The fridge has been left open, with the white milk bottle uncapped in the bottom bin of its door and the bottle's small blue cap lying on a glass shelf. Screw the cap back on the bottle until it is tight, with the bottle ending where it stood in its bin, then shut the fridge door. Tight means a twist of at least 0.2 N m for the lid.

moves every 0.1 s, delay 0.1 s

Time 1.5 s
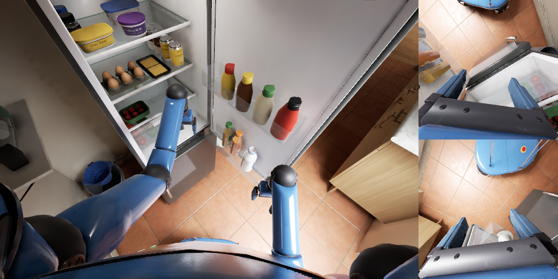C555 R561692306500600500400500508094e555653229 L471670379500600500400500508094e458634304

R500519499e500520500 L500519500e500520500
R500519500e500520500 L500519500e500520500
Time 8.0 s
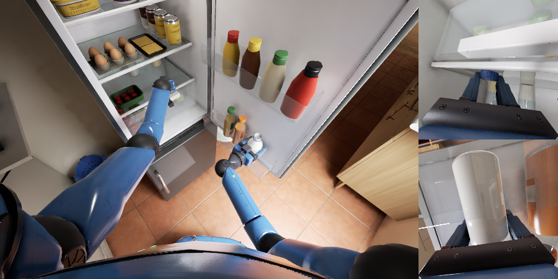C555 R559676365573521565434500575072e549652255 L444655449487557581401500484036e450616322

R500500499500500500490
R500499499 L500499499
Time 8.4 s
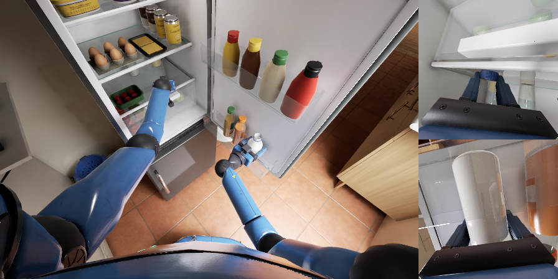C555 R559676365573521565434500575072e549652255 L444655449487557581401500484036e450617321

R500475500 L501491494500501500500
R499464499 L505488486500502500500
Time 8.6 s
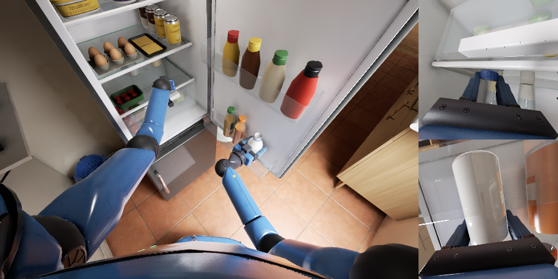C555 R559672365573521565434500575072e549652254 L444654448487557581401500484036e450618320

R497459497501499500500 L508487477500503500500
R491462492501498500500 L514488469501505500500
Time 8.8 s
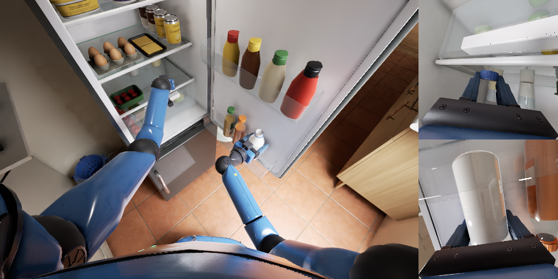C555 R559664365573521565434500575072e549652254 L445651445489557581401500486036e450624315

R485470487500496499500 L519491462500508500500
R476481481500494499500 L522495458500510500500
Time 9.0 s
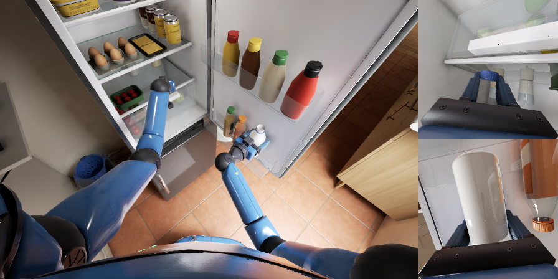C555 R557656363572521567432500573072e549653252 L449649437493557582400500491036e450631308

R469491476501492500500 L525498456500511500500
R466500476501491500500 L527502456498512500500
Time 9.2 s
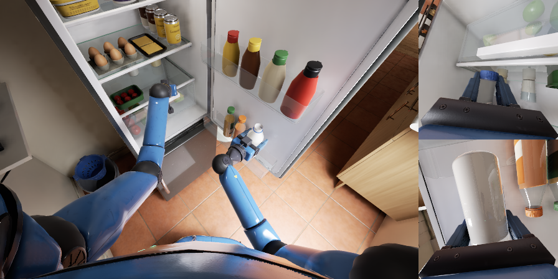C555 R550653358568521570428500569072e551653248 L454648428499557582400500499036e451637300

R465508480500490500500 L528506458496513500500
R466517490500488500500 L529512461495515501500
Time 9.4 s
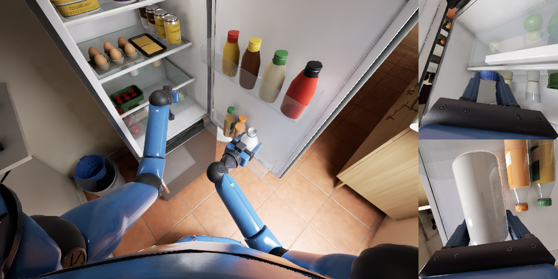C555 R543654353563521575423500564072e552653244 L460649418507558581400500508036e451641293

R469526500500486500500 L531517464494516501500
R470533508500485500500 L532518465494517501500
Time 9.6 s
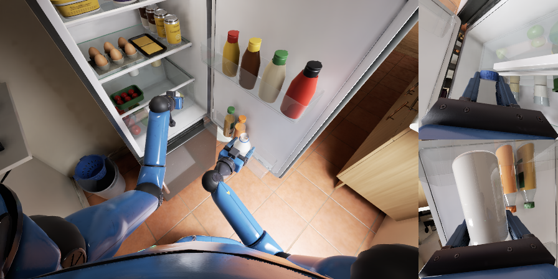C555 R535658352555521581417500556072e553654243 L466652410515561577402499520036e452644288

R471538512500484500500 L531518465494517502500
R471540514500484500500 L531519464493516502500
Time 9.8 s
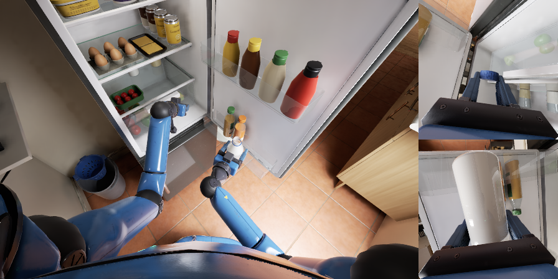C555 R529666354545521587411500546072e554653242 L473656402524565572405499532036e452646284

R471540514500484500500 L531519463493516502500
R471539513500484500500 L531518463494517503500
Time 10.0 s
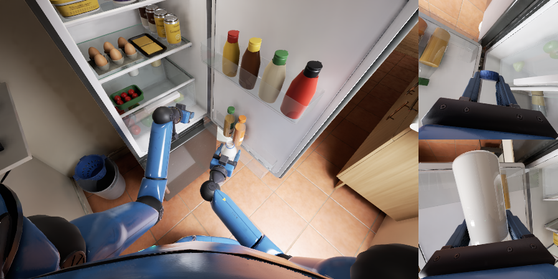C555 R523675357535520592407500536072e553653243 L480660394531569566410500543036e452648280

R471540513499483500500 L531518463494517503500
R471540513499483500500 L529518465494516503500
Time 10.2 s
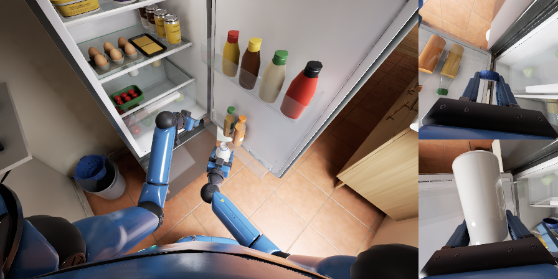C555 R516684360523520595403500524072e551653245 L487664385537572558416499554036e453649276

R472539512499484500500 L528518466495515503500
R474535511499486500500 L526517468497514503500
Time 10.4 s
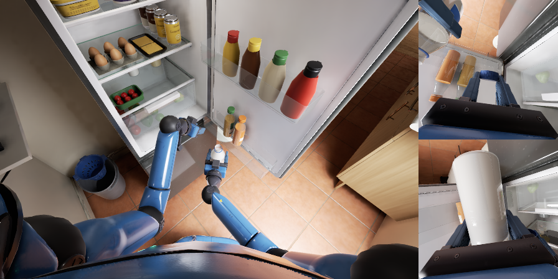C555 R510693363511520597401500511072e549653248 L493668378542576550423500564036e454650273

R479529509499489500500 L523516471498512502500
R486520505499492501500 L519513476499509501500
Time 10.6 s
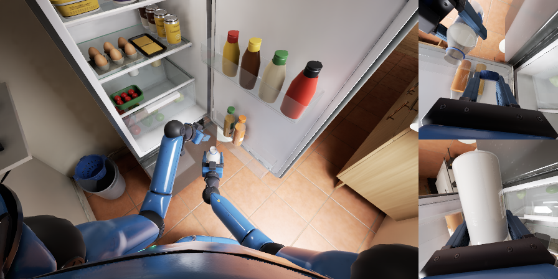C555 R504700366502520598400501502072e546652252 L499672371545578544430500571036e454651270

R492512503499495501500 L515510481499506500500
R496505501 L511506487499504500500
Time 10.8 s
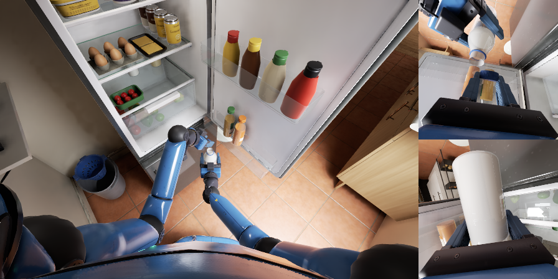C555 R502704367496521598400500496072e545652254 L503674366547578541435500576036e454651267

L507504492500503500500
hold
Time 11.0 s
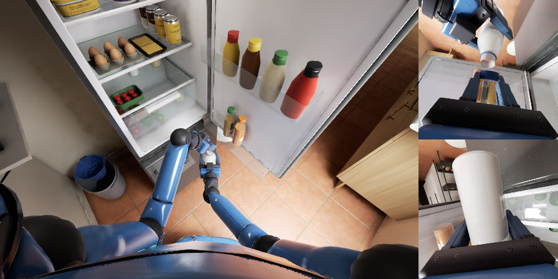C555 R501705367495521598400500495072e545652255 L505676363548578539437500577036e454652266

R500500500 L500500499
hold
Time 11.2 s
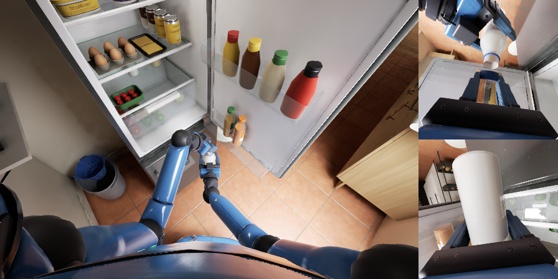C555 R501705367495521598400500495072e545652255 L505676363548578539437500578036e454652266

hold
hold
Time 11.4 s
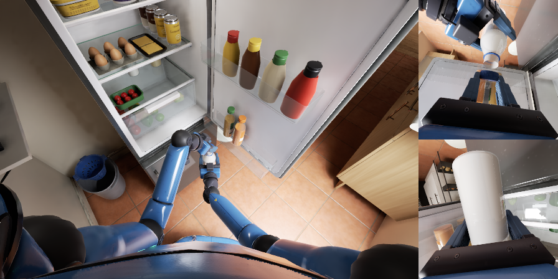C555 R501705367495521598400500495072e545652255 L505676363548578539437500578036e454652266

hold
R500498500
